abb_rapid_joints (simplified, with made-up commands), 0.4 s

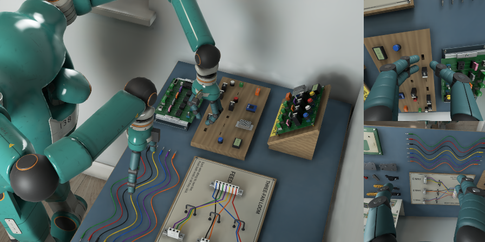R joints 94 66 -65 113 104 -95 -21, 401 -179 263, 0 0 -100, 0 100 0, 126, tips 0 -75 146, 12 74 147, -12 74 147. L joints 97 62 -107 96 99 -58 34, 482 248 74, 3 -1 -100, -96 27 -3, 21, tips 0 19 145, 12 -18 147, -12 -19 146. Torso joints 486. Base. Camera 691 -1154 1357, -14 72 -68, 97 24 5
T_ROB_R: MoveAbsJ [93.5,66.1,-65.4,113.1,103.5,-95.3,-21.5], v10, fine, tool0;
T_ROB_R: g_MoveTo 126.1;
T_ROB_R: Set_thumb [0.0,-74.9,145.6];
T_ROB_R: Set_index [11.5,73.6,146.7];
T_ROB_R: Set_middle [-11.5,73.6,146.7];
T_ROB_L: MoveAbsJ [97.4,62.0,-107.2,96.1,99.0,-58.4,33.7], v10, fine, tool0;
T_ROB_L: g_MoveTo 20.6;
T_ROB_L: Set_thumb [0.0,19.5,145.3];
T_ROB_L: Set_index [11.5,-17.9,146.8];
T_ROB_L: Set_middle [-11.5,-18.5,146.4];
Set_torso [486.2];
Set_base [0.0,0.0,0.0];

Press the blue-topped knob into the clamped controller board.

T_ROB_R: MoveAbsJ [93.4,66.1,-65.4,113.0,103.5,-95.3,-21.5], v10, fine, tool0;
T_ROB_L: MoveAbsJ [95.7,50.3,-105.8,79.3,103.4,-59.4,36.9], v200, fine, tool0;
T_ROB_L: g_MoveTo 20.7;
T_ROB_L: Set_thumb [0.0,19.2,144.8];
T_ROB_L: Set_index [11.5,-18.9,146.3];
T_ROB_L: Set_middle [-11.5,-18.7,146.4];
Set_base [-0.1,0.1,0.0];
